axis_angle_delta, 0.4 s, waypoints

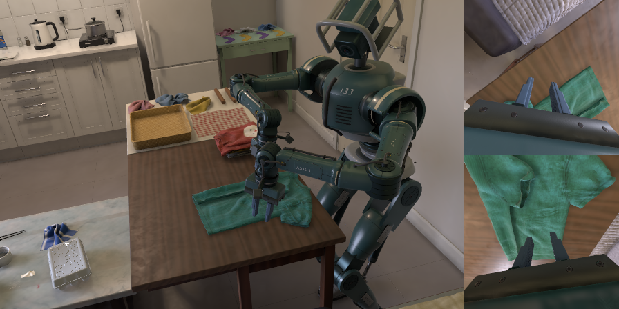R 417 4 911, 21 1 -98, -16 99 -3, 34. L 508 200 902, 12 -9 -99, 57 -81 14, 33. Base. Camera 890 1117 1656, -28 -83 -48, -93 36 -9

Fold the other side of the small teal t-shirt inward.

right position: 1.9 -0.5 0.1; rotation: -0.17 -0.01 0.99 25.0
left position: -2.5 0.2 0.0; rotation: -0.07 0.18 0.98 15.2
base: 0.0 0.0 0.0
